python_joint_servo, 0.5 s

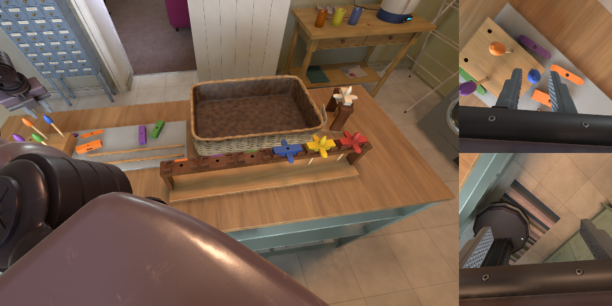R joints 140 50 -142 93 -79 29 122, 496 -364 1175, 0 0 -100, 0 -100 0, 110. L joints 121 108 -99 41 -76 -28 -81, 146 871 1065, 1 34 -94, 99 -14 -4, 33. Torso joints 838. Base. Head 36 54. Camera 113 46 1542, 47 35 -81, 59 -80 0
right.servo_j([2.448, 0.867, -2.473, 1.625, -1.380, 0.511, 2.131])
right.gripper.move(0.110)
left.servo_j([2.105, 1.877, -1.723, 0.724, -1.334, -0.490, -1.422])
left.gripper.move(0.033)
torso.move(0.838)
base.move(0.000, 0.000, 0.000)
head.move(0.635, 0.946)

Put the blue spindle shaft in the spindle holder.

left.servo_j([2.158, 1.913, -1.867, 0.754, -1.250, -0.443, -1.405])
